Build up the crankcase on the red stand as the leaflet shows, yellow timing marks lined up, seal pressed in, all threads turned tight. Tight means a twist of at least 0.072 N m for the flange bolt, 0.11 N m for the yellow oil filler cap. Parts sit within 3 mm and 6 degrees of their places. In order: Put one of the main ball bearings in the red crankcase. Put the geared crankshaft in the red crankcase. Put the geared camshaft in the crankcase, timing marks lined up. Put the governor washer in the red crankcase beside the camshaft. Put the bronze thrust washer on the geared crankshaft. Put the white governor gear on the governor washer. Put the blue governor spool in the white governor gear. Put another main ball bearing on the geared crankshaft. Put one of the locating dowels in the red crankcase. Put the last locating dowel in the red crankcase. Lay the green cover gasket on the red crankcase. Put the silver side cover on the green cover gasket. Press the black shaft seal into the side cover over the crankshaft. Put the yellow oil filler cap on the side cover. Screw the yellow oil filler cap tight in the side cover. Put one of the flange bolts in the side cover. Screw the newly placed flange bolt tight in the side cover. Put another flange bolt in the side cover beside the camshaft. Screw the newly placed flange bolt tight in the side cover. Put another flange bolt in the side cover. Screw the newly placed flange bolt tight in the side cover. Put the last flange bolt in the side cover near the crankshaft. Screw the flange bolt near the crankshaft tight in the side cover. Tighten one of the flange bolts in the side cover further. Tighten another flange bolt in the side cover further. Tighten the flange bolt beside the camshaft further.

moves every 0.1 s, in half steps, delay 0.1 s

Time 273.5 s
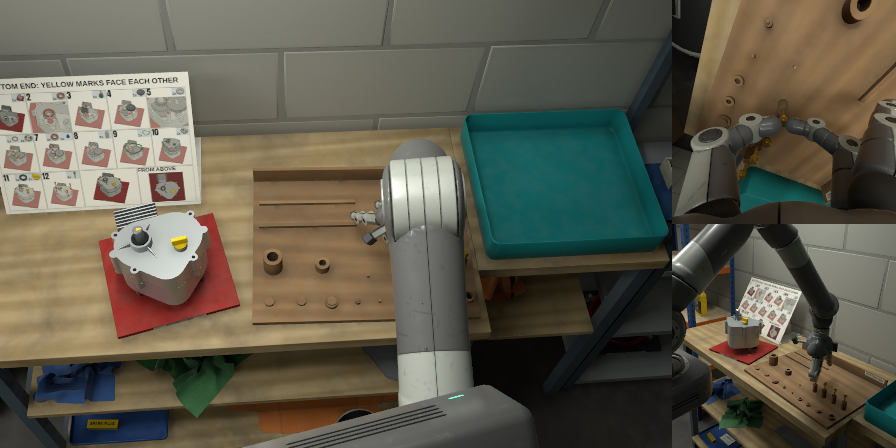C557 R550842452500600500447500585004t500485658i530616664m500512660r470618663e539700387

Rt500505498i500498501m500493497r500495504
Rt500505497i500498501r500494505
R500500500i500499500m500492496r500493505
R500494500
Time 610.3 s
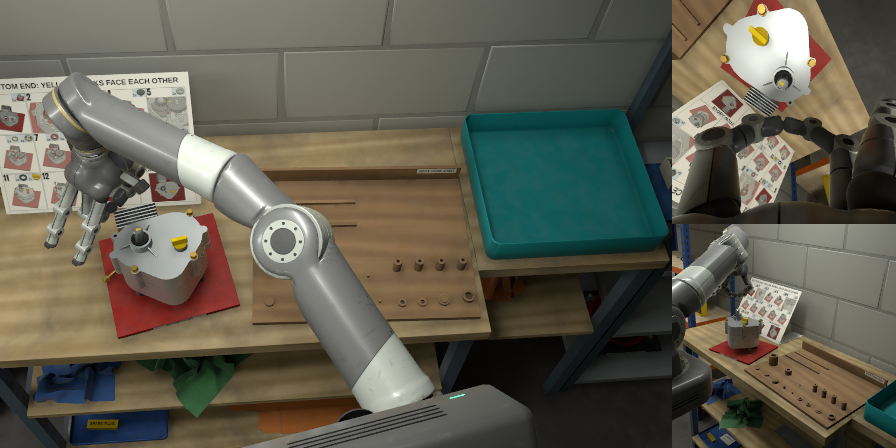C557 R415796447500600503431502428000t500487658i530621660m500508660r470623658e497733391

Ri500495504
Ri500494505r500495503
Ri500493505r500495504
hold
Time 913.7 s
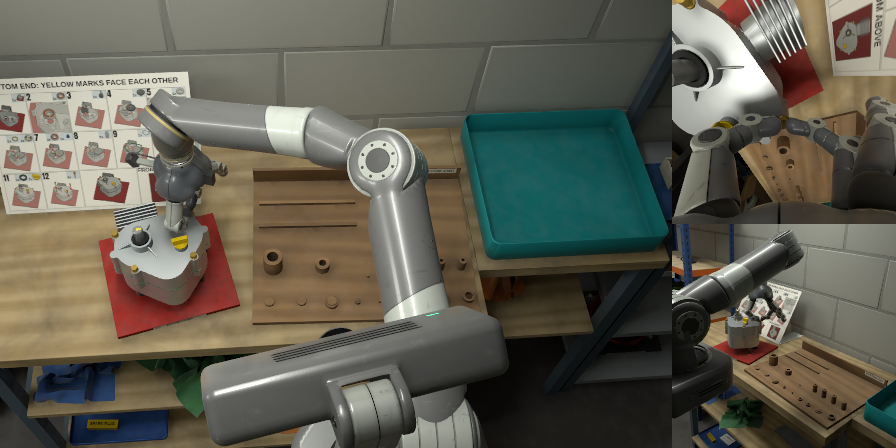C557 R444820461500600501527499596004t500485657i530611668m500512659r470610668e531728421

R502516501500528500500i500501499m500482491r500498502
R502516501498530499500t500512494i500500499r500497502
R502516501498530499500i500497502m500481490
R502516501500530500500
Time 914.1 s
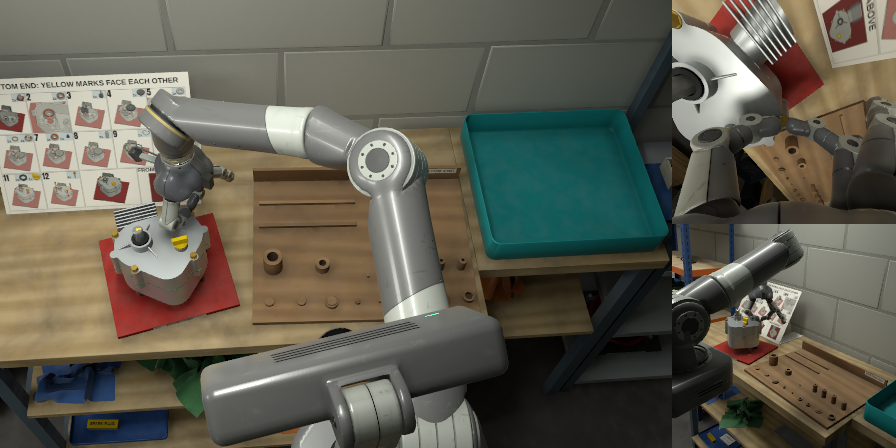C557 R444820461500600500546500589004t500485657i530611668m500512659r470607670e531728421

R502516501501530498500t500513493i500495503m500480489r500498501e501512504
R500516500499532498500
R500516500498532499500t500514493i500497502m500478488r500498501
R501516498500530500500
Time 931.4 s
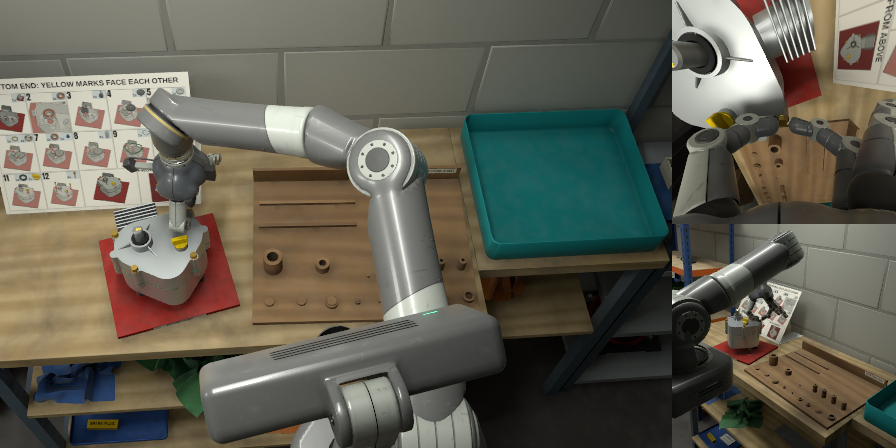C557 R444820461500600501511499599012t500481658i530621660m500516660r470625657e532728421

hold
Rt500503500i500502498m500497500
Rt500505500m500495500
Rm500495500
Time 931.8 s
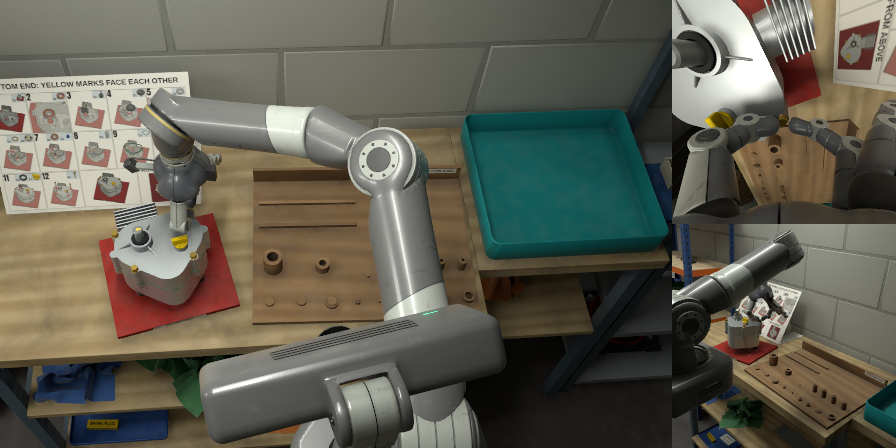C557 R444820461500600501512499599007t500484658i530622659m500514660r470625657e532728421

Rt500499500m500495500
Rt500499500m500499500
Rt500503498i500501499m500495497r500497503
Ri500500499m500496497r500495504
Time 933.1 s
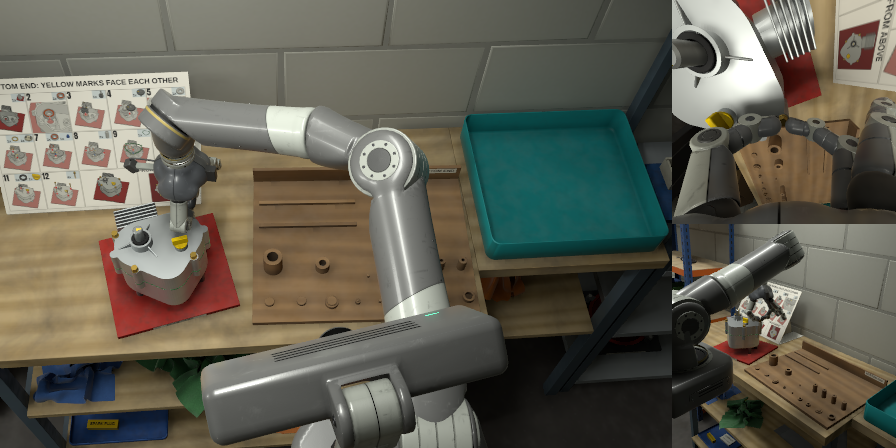C557 R444820461500600501512499599005t500484657i530617664m500512659r470614665e532728421

R499516502
Rt500508497m500487495r500498502
Rt500508496i500498501m500487494r500497502
Rt500509496i500497502m500486494
Ri500495503m500485493
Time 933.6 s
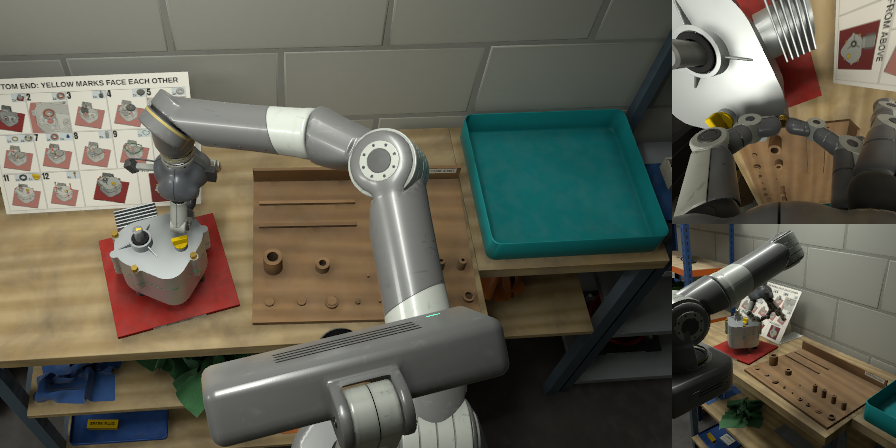C557 R444820461500600501512499599005t500484657i530615665m500512659r470611668e532729421

R499516502498502499500i500494504r500498501
R500516500498512499500t500510495i500494504m500484492
R500516500500522500500
R500516500500528500500t500511494i500497502m500483491r500498501
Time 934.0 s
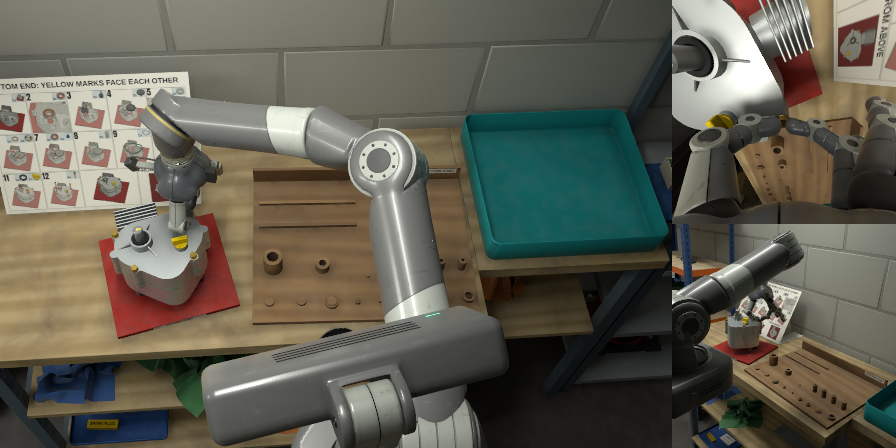C557 R444820461500600501521499598004t500484657i530609669m500512659r470608669e532728421

R500516500498530499500
R499516502499532498500i500498501m500481490r500498501e499510502
R500516500501532498500
R500516500500532500500t500513494i500498501m500480489r500498501
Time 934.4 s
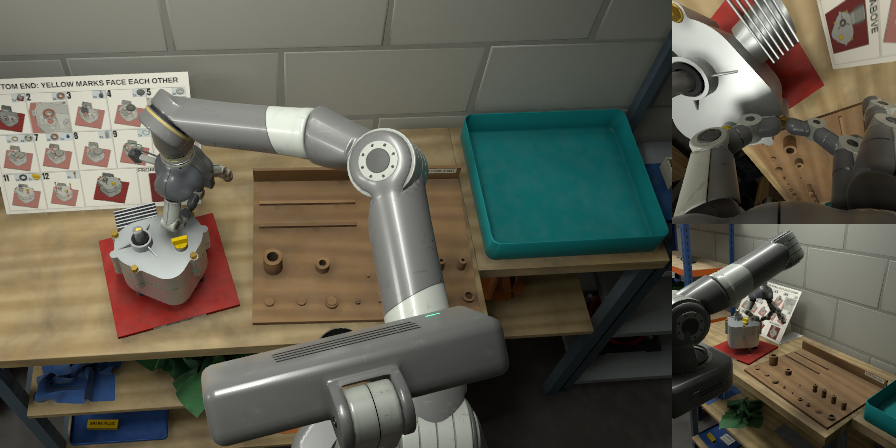C557 R444820461500600501543499590005t500484657i530606670m500512659r470606670e532728421

R500516500498532499500
R500516500498532499500t500513493i500498501m500478488r500498502
R500516500500532500500t500514492i500497502m500477487r500498502
R502516501500532500500
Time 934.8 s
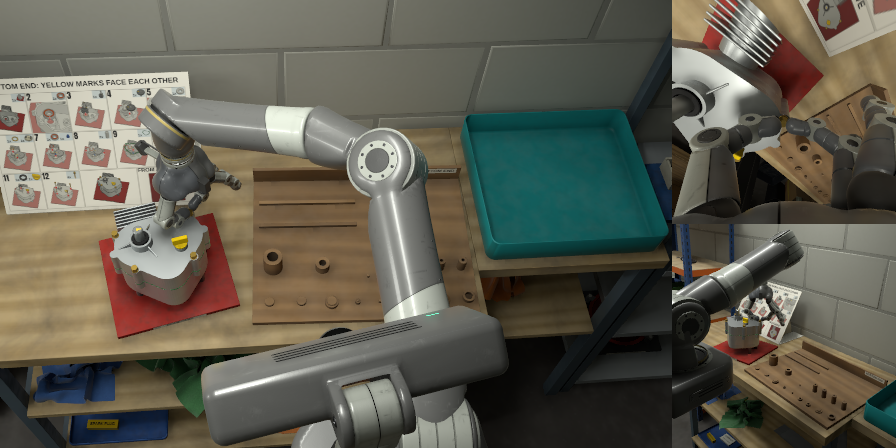C557 R444820461500600501563500578005t500484657i530604671m500513659r470605672e531728421

R502516501500532500500t500515492i500497501m500476485r500498501e503512505
R500516500498532499500
R502516501498532499500t500516491i500498501m500474484r500499500
R500516500500532500500m500474483r500498501
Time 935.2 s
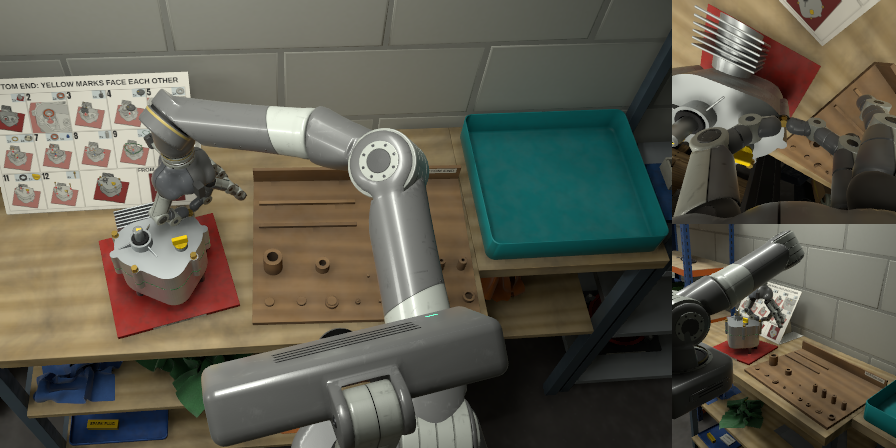C557 R444820461500600500579500561005t500484657i530601673m500513660r470602673e532728421

R500516500501530498500i500498501m500473482r500497501
R502516501498520499500
Rt500517490i500498501m500472482r500497501
hold
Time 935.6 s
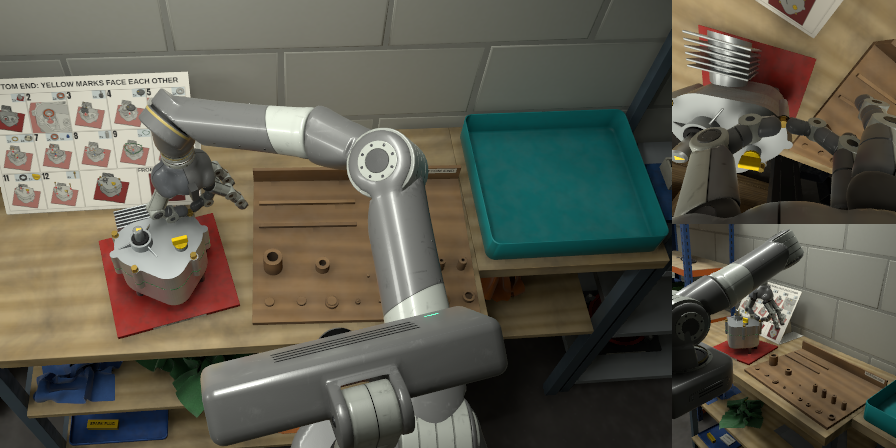C557 R444820461499600500587500549005t500484657i530599674m500513660r470599674e532728421

Rt500518488i500498501m500471480r500498501
R501514498t500515491m500476485
R501508498501500498500t500506497i500499500m500490495r500500501
R501502498501498498500t500499500i500501499m500500501r500501499
R501498498500494500500t500498500m500502500
R501494498500492500500t500497500m500503500
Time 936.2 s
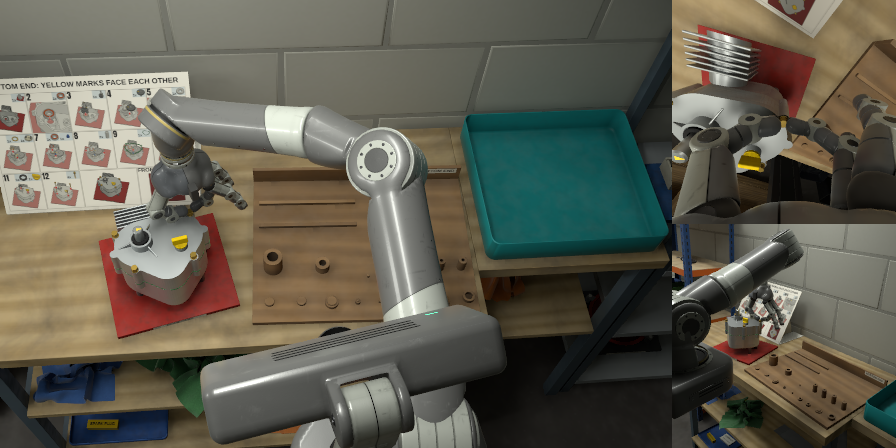C557 R444820461500600501587499550006t500484657i530598674m500513660r470598675e531727421

Ri500501500r500501500
R500496500i500510495m500502500r500510495
Ri500514492r500518490
Ri500515490r500519488
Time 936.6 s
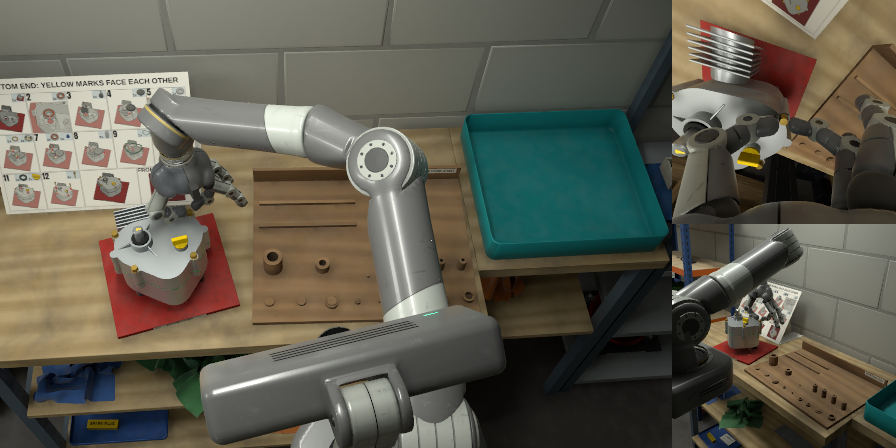C557 R444819461500600501585499553011t500481657i530604671m500516660r470604671e531727420

Ri500513491r500514490
Ri500509493r500509493
Ri500507495r500505495
Ri500505496r500503497
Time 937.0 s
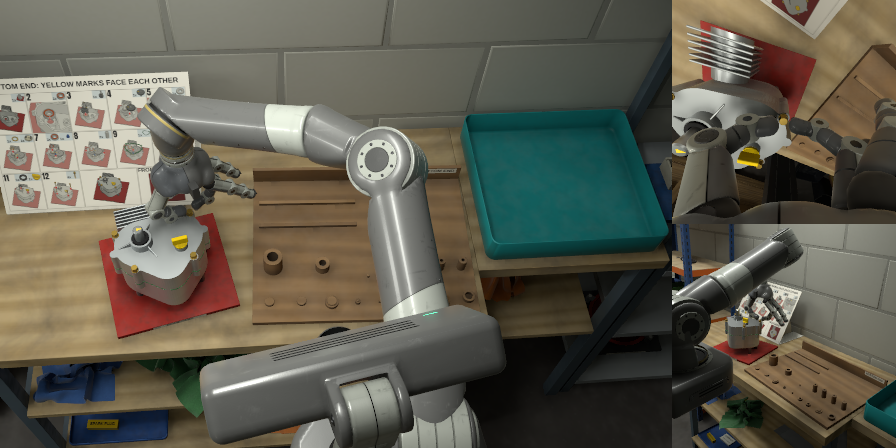C557 R444819461500600501585499553012t500481657i530619661m500516660r470622659e531727420

Rt500497500i500504497m500504500
R500492500t500495500m500506500
R500480500m500505500
R500468500e505490497
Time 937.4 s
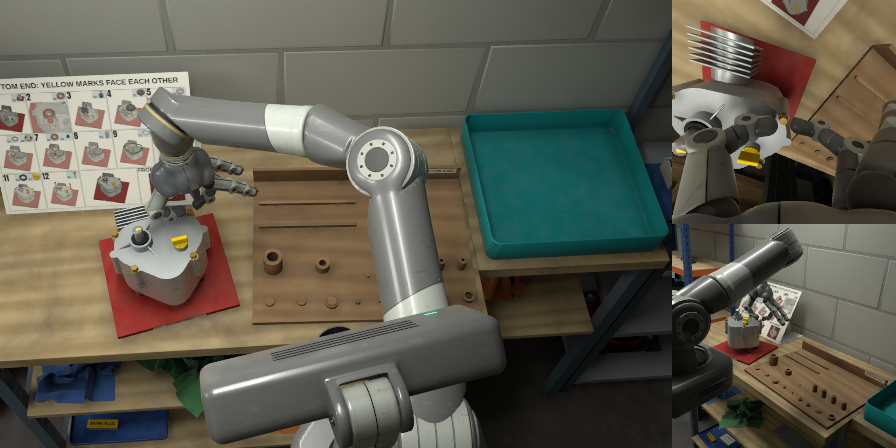C557 R444818461500600501585499553019t500478657i530625657m500520660r470624657e531726420

R500458500
R500450500
R501446498
R501452498
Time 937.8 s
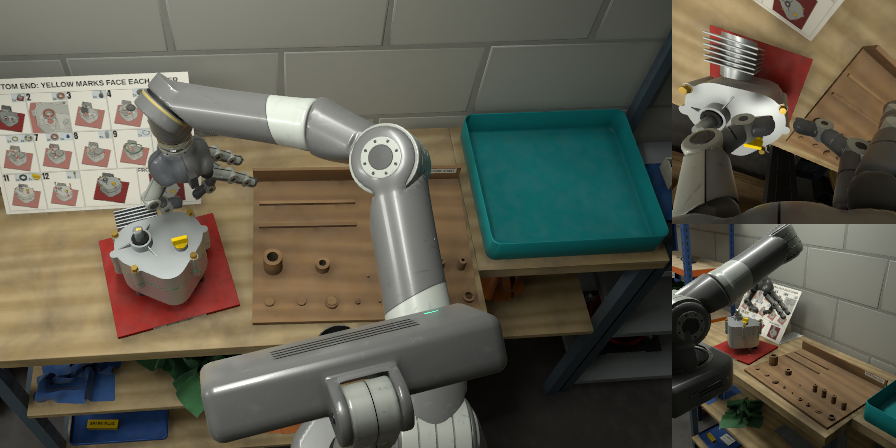C557 R444808461500600501585500553022t500477657i530625657m500522660r470624657e532721418

R500464500
R499482502
hold
hold
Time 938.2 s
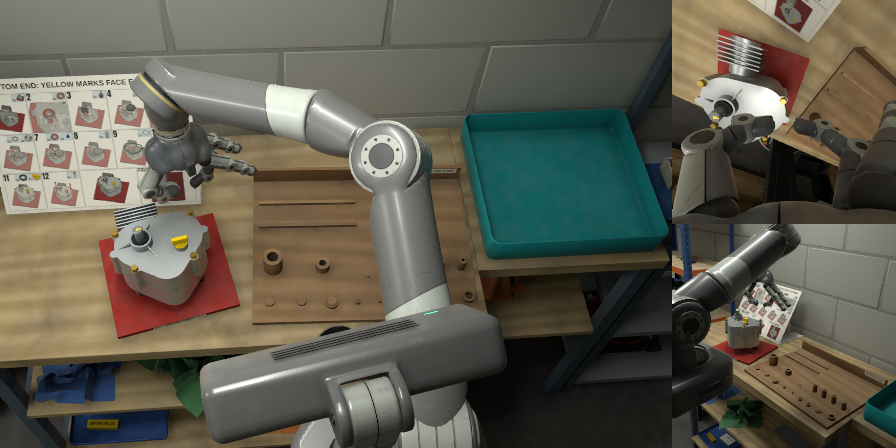C557 R444802461500600501585499553022t500477657i530625657m500522660r470624657e532718417

hold
R506480491t500497501m500503500
R513458483t500488501m500511500e519478491
R519438476500498500500t500484506m500519510
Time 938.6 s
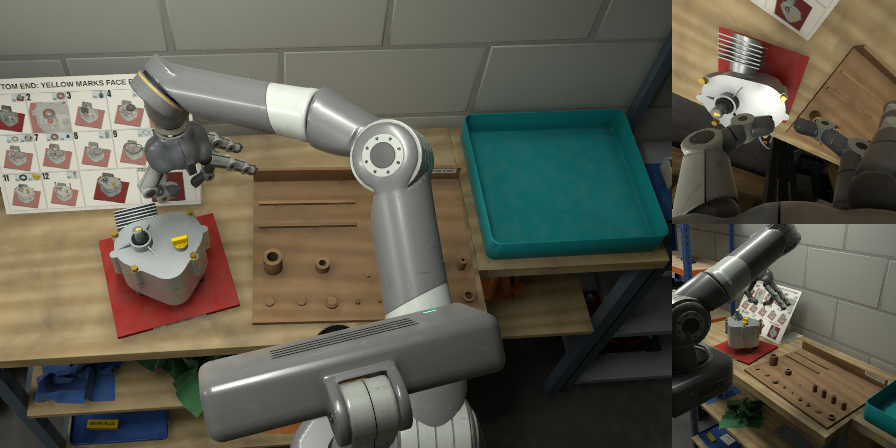C557 R446797459500600501585499553029t500473658i530625657m500526660r470624657e534716415

R522428471498498499500t500480515m500523517
R520426470t500475516m500520513
R520432472498500499500t500479511m500517507e523464477
R516446479
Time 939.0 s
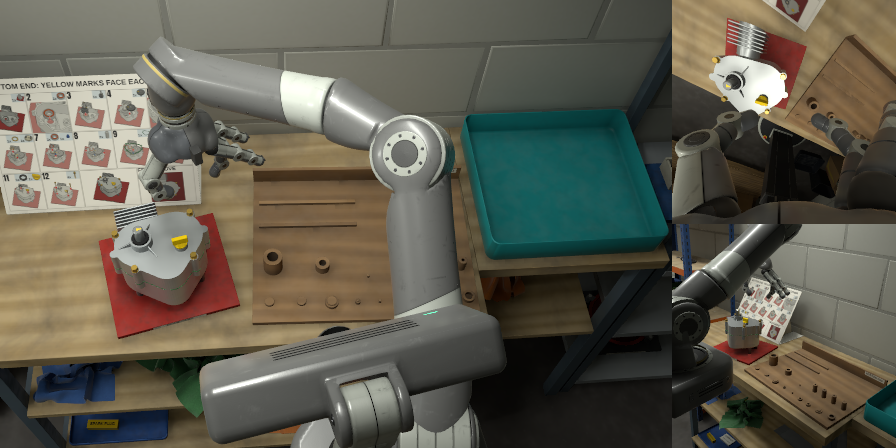C557 R450781453500600500585500553083t500446674i530625657m500552676r470624657e539706410

R512464487
R505482491m500502501
R501494496t500500499
Rt500499500
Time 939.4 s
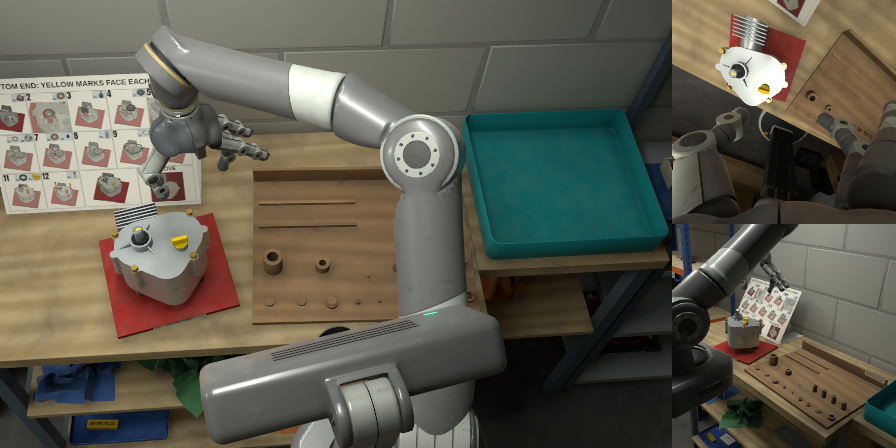C557 R452776451500600500585500553095t500440676i530625657m500558678r470624657e541703408

hold
hold
hold
hold
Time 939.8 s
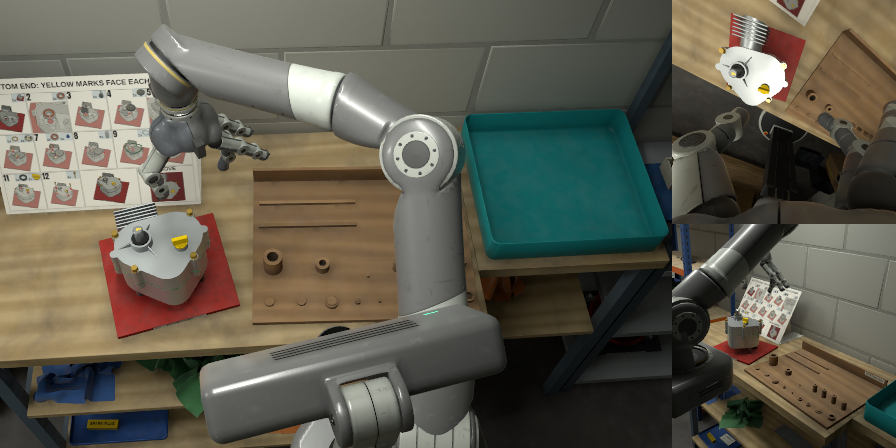C557 R452776451500600500585500553096t500439676i530625657m500558678r470624657e540703408

hold
hold
hold
hold
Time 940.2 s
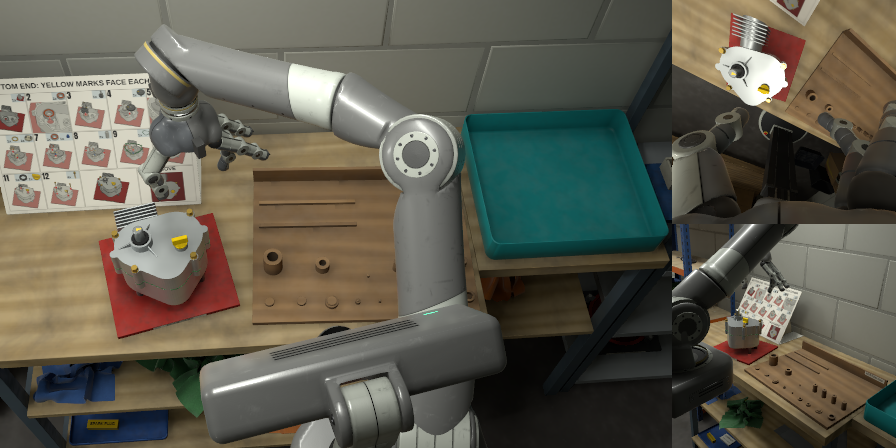C557 R452776451500600500585500553096t500439676i530625657m500558678r470624657e540703408

hold
hold
hold
hold
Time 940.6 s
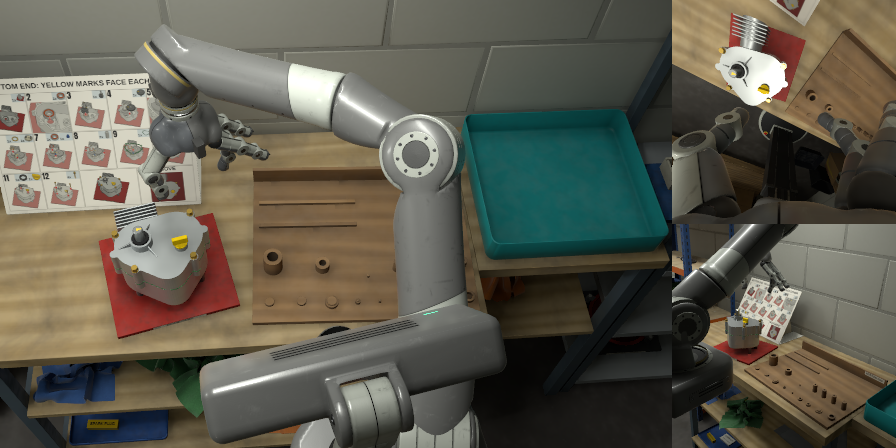C557 R452776451500600500585500553096t500439676i530625657m500558678r470624657e540703408

done
